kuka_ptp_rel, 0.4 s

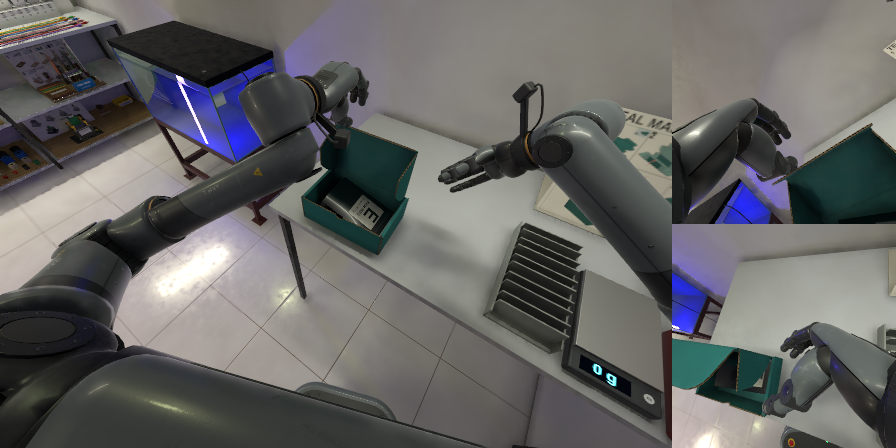R joints 36 55 -26 113 73 -76 95, 587 -119 999, -16 79 -60, 76 -29 -58, 79, tips 17 -1 123, 28 94 125, 6 95 125, -17 95 121. L joints 33 49 -32 129 13 -62 50, 608 98 1110, 58 -16 -80, -76 25 -60, 29, tips 17 -24 123, 26 -70 125, 6 -70 124, -15 -70 121. Torso joints 631. Base. Camera 122 17 1378, 59 14 -79, 23 -97 0

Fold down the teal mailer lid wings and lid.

R: PTP_REL {A1 18.07, A2 -10.40, A3 -5.87, A4 -24.53, A5 11.38, A6 -14.51, A7 -4.98}
R: GRIP(90.7)
R: SET_thumb({thumb_x -0.2, thumb_y -5.3, thumb_z 0.0})
R: SET_index({index_x 1.4, index_y 5.4, index_z 0.1})
R: SET_middle({middle_x 0.0, middle_y 5.3, middle_z 0.1})
R: SET_ring({ring_x -0.3, ring_y 6.1, ring_z 0.1})
L: PTP_REL {A1 3.14, A2 1.96, A3 4.15, A4 0.14, A5 14.28, A6 -9.31, A7 -3.46}
L: GRIP(39.6)
L: SET_thumb({thumb_x 0.0, thumb_y 4.3, thumb_z 0.0})
L: SET_index({index_x -0.2, index_y -4.7, index_z 0.0})
L: SET_middle({middle_x 0.0, middle_y -3.4, middle_z -0.1})
L: SET_ring({ring_x 0.1, ring_y -3.5, ring_z 0.0})
SET_base({forward -0.1, left 0.0, turn_left -0.04})
